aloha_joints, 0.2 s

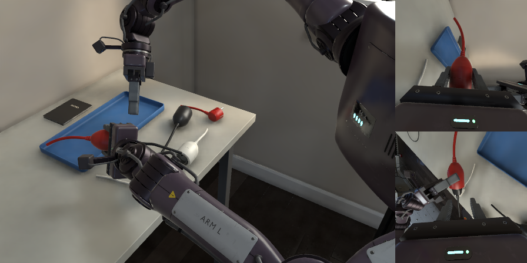R joints -36 116 27 95 -47 45 132, 520 -327 169, 16 56 -82, -5 -82 -57, 44. L joints 60 0 -72 66 -22 -5 -55, 586 -286 119, 34 -88 -33, -20 -41 89, 49. Torso joints 660. Camera 516 388 618, -17 -79 -59, -98 20 0
[1.039, 0.003, -1.258, 1.144, -0.381, -0.081, -0.954, 0.45, -0.628, 2.020, 0.466, 1.654, -0.814, 0.783, 2.312, 0.40, 0.660]

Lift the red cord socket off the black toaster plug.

[1.017, -0.014, -1.240, 1.149, -0.351, -0.096, -0.932, 0.36, -0.696, 2.032, 0.502, 1.616, -0.749, 0.814, 2.338, 0.40, 0.660]
